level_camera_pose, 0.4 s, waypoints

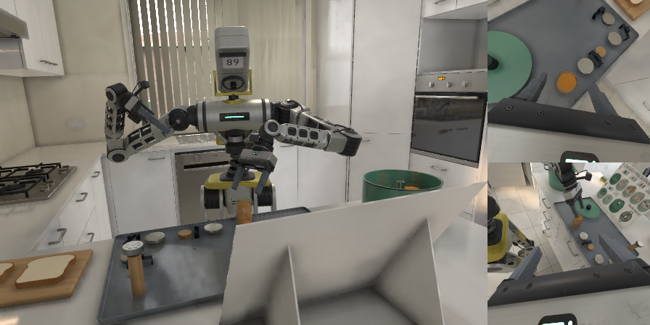R -292 121 1107, 77 56 -31, -8 -40 -91, 110. L -4 302 934, -40 76 -51, -79 0 62, 80. Base. Camera 430, -1 23 97, 100 4 0
R427530527577556469492460409110 L499575484460576449421500562080 B500500500

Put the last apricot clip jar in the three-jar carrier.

L497585482
